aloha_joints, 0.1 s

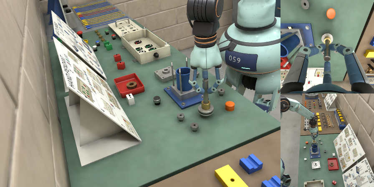R joints -10 30 102 -1 43 -25, 491 89 108, 0 0 -100, 80 59 0, 11, tips 0 -14 146, 11 7 146, -11 7 146. Torso joints 313. Base. Camera 1046 455 546, -52 -65 -55, -71 69 -15
[-0.177, 0.528, 1.780, -0.022, 0.753, -0.443, 0.07, 0.000, -0.014, 0.146, 0.011, 0.007, 0.146, -0.011, 0.007, 0.146, 0.313, 0.000, 0.000, 0.000]

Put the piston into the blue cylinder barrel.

[-0.158, 0.442, 1.779, -0.018, 0.840, -0.465, 0.00, 0.000, -0.003, 0.141, -0.001, -0.001, 0.139, 0.001, -0.001, 0.139, 0.313, 0.000, 0.000, 0.000]
